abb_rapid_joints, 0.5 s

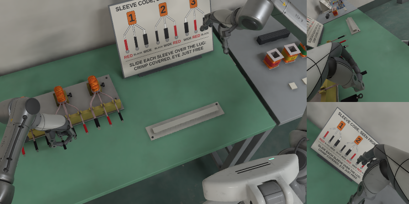R joints 67 76 -29 102 -104 93 -143, 599 -313 306, 0 0 -100, 100 0 0, 104, tips 9 -10 133, 25 112 135, 7 113 135, -11 113 131. L joints 60 62 -52 90 121 -84 -52, 592 276 59, -26 2 -97, 6 100 0, 0, tips 18 -43 123, 19 -59 124, 7 -48 71, -11 -45 63. Torso joints 640. Base. Camera 8 316 1211, 44 -30 -85, -49 -87 6
T_ROB_R: MoveAbsJ [67.3,75.7,-29.2,101.8,-103.8,92.6,-142.8], vmax, fine, tool0;
T_ROB_R: g_MoveTo 103.7;
T_ROB_R: Set_thumb [8.8,-10.0,133.1];
T_ROB_R: Set_index [24.9,112.2,134.9];
T_ROB_R: Set_middle [6.5,112.7,135.3];
T_ROB_R: Set_ring [-11.4,113.1,131.3];
T_ROB_L: MoveAbsJ [60.3,62.5,-52.5,90.1,120.7,-83.7,-51.6], vmax, fine, tool0;
T_ROB_L: g_MoveTo 0.0;
T_ROB_L: Set_thumb [18.3,-42.8,122.6];
T_ROB_L: Set_index [19.2,-59.3,123.5];
T_ROB_L: Set_middle [7.1,-48.1,71.2];
T_ROB_L: Set_ring [-11.1,-45.3,63.3];
Set_torso [640.0];
Set_base [0.0,0.0,0.0];

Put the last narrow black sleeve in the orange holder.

T_ROB_L: MoveAbsJ [60.7,61.6,-52.5,88.6,120.6,-84.3,-52.1], vmax, fine, tool0;
T_ROB_L: Set_thumb [18.9,-53.5,118.0];
T_ROB_L: Set_index [20.7,-50.8,119.1];
T_ROB_L: Set_middle [7.1,-48.1,69.7];
T_ROB_L: Set_ring [-11.0,-45.8,61.8];
